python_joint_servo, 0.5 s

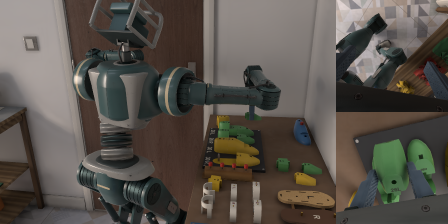R joints 78 63 -76 95 -95 93 -79, 472 -362 122, 0 0 -100, -94 -34 0, 47. L joints 96 41 -78 142 105 -96 148, 250 120 202, 0 -1 -100, 70 -71 1, 110. Torso joints 349. Base. Camera -965 -794 716, 79 49 -36, 51 -86 -4
right.servo_j([1.356, 1.105, -1.329, 1.655, -1.665, 1.625, -1.381])
right.gripper.move(0.047)
left.servo_j([1.672, 0.710, -1.364, 2.482, 1.829, -1.671, 2.575])
left.gripper.move(0.110)
torso.move(0.349)
base.move(0.000, 0.000, 0.000)

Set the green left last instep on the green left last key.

right.servo_j([1.355, 0.950, -1.385, 1.708, -1.687, 1.593, -1.193])
right.gripper.move(0.037)
left.servo_j([1.674, 0.709, -1.362, 2.481, 1.833, -1.672, 2.575])
torso.move(0.348)
